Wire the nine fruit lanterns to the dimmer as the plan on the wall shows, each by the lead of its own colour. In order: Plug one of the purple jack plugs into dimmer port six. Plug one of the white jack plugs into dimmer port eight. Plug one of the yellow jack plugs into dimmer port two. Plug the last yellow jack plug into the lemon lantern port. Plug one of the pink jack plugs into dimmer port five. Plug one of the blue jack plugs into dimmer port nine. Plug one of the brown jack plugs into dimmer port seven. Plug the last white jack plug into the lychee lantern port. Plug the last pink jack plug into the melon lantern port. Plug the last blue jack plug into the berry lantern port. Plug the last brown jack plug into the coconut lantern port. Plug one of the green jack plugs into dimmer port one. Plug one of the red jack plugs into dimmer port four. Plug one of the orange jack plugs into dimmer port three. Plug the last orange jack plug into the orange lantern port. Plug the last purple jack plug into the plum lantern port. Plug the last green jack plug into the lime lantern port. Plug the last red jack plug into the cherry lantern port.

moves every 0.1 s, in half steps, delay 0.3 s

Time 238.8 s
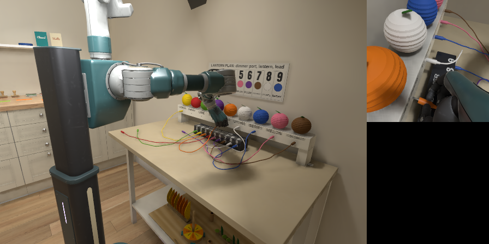C517 R561588528519585548559529425001t519535606i519557608m507545563r490543557l478542551e541516445

hold
Ri500495497
Rt502505498i501494496r500500499
Rt502510495i502490494m500500501r500499500l500500501
R499498502t503517490i504484489
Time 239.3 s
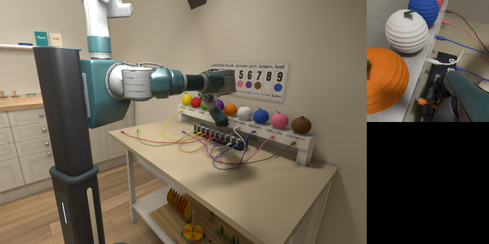C517 R561588528519585549559529425001t518535606i519557608m507545563r490543557l478542551e541516445

R501498503500502500500t504523486i505479485
R504496501500506500500t503524484i505479483r500501500l501500500
R506496502500508500500t504524484i506478483m500500499r500501499l501500499
R509496505500510500500
R512496508501510498500
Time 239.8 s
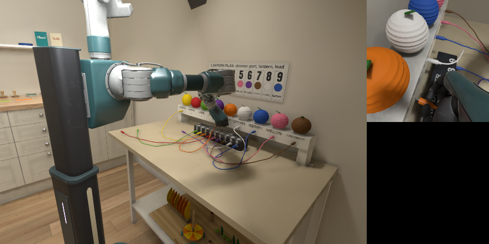C517 R561588529519585548559529425001t518535607i518556608m507545564r490542557l478541552e541516446

R515498511501510498500
R520496515500508500500
R524496518500506500500
R524498518t505523485
R517498512
